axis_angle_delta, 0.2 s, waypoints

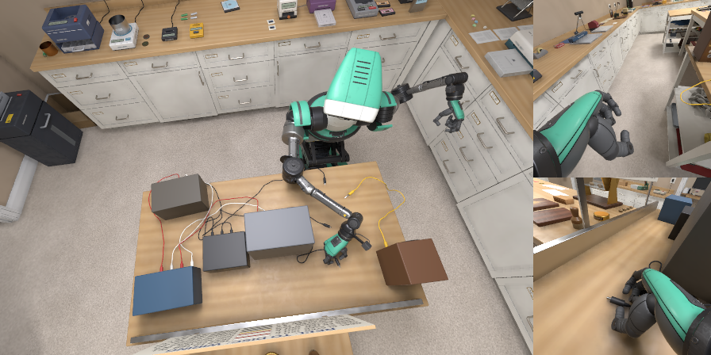R 773 -141 5, 45 14 -88, 27 -96 -2, 15, tips 17 26 107, 17 68 108, 6 43 74, -10 40 66, -22 39 60. L 250 454 137, 26 -39 -88, -82 -57 1, 18, tips 17 -24 107, 17 -69 108, 6 -43 74, -10 -40 66, -21 -39 60. Base. Camera 858 -395 1110, -43 0 -90, 10 99 -5

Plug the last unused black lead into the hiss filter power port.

right position: 0.3 0.1 -0.9; rotation: 0.07 -1.00 0.00 0.1; gripper: 1.5; thumb: 0.0 0.0 0.0; index: 0.0 0.0 0.0; middle: 0.0 0.0 0.0; ring: 0.0 0.0 -0.1; little: 0.0 0.0 0.0
left position: 0.0 0.0 0.0; gripper: 1.7; thumb: -0.1 0.1 0.0; index: 0.0 -0.1 0.0; middle: 0.0 0.0 0.0; ring: 0.0 0.0 0.0; little: 0.0 0.0 0.0
base: 0.0 0.0 0.0
